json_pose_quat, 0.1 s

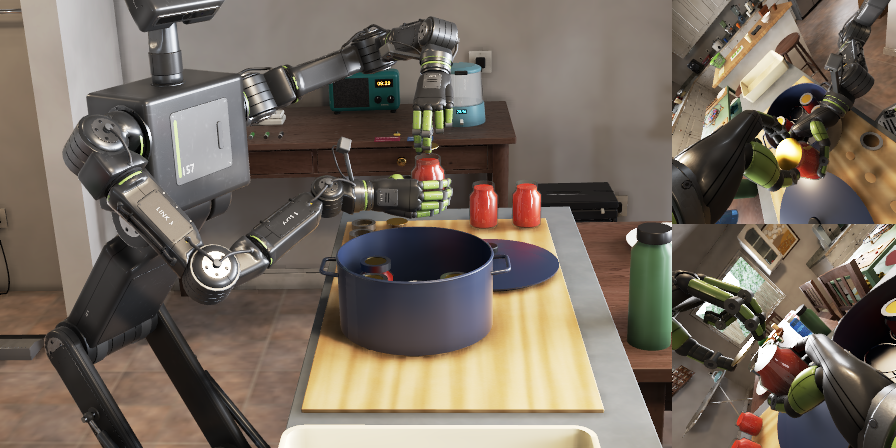R 466 268 1026, 14 99 -8, 99 -14 0, 52, tips 15 13 124, 20 80 125, 4 81 125, -13 83 121, -28 84 109. L 460 256 1108, 0 -1 -100, -40 92 -1, 48, tips 15 -15 124, 24 -77 126, 7 -78 126, -10 -40 64, -21 -39 58. Base. Camera 1488 -1437 1634, -56 76 -33, 81 58 -5
{"right": {"position": [0.466, 0.268, 1.026], "rotation": [0.444, -0.557, -0.480, -0.512], "gripper": 0.052, "thumb": [0.015, 0.013, 0.124], "index": [0.020, 0.080, 0.125], "middle": [0.004, 0.081, 0.125], "ring": [-0.013, 0.083, 0.121], "little": [-0.028, 0.084, 0.109]}, "left": {"position": [0.460, 0.256, 1.108], "rotation": [0.001, -0.206, 0.979, -0.005], "gripper": 0.048, "thumb": [0.015, -0.015, 0.124], "index": [0.024, -0.077, 0.126], "middle": [0.007, -0.078, 0.126], "ring": [-0.010, -0.040, 0.064], "little": [-0.021, -0.039, 0.058]}, "base": [0.000, 0.000, 0.000]}

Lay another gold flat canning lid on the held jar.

{"right": {"position": [0.466, 0.268, 1.027], "rotation": [0.444, -0.558, -0.480, -0.511], "gripper": 0.037, "thumb": [0.016, 0.050, 0.114], "index": [0.021, 0.060, 0.122], "middle": [0.004, 0.071, 0.123], "ring": [-0.012, 0.077, 0.121], "little": [-0.027, 0.081, 0.109]}, "left": {"position": [0.463, 0.255, 1.104], "rotation": [-0.003, -0.206, 0.979, 0.003], "gripper": 0.045, "thumb": [0.015, -0.016, 0.124], "middle": [0.007, -0.077, 0.126], "ring": [-0.010, -0.040, 0.065]}}
